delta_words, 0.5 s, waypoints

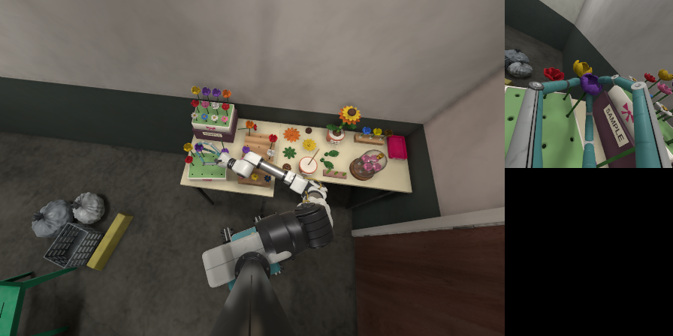R -293 1008 505, -86 16 49, 49 -4 87, 37, tips 0 -26 199, 25 13 200, -17 11 199. Base. Camera 1177, 0 93 36, 100 0 0

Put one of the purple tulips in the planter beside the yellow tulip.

R down 7 tipaway 0 close 14t500504499i485496497m505497498 B500500500
